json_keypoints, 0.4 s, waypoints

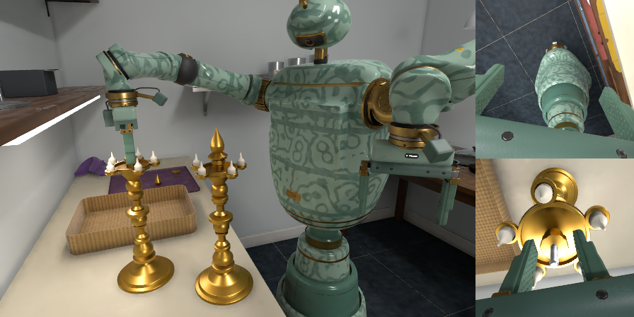R 581 -117 335, 0 0 -100, 22 97 0, 42. L 257 365 284, -1 -1 -100, 57 -82 0, 110. Base. Camera 741 592 523, -53 -80 -28, -83 56 -3
{"right": {"points": [580.8, -116.9, 455.5, 574.1, -147.0, 335.4, 587.9, -86.6, 335.5]}, "left": {"points": [258.2, 365.8, 404.0, 294.2, 311.9, 283.9, 219.7, 418.4, 284.1]}, "base": [0.0, 0.0, 0.000]}

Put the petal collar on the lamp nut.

{"right": {"points": [581.4, -118.6, 459.7, 599.9, -142.3, 339.4, 563.4, -92.2, 339.9]}, "left": {"points": [258.0, 365.7, 404.3, 294.1, 311.8, 284.2, 219.6, 418.4, 284.4]}}
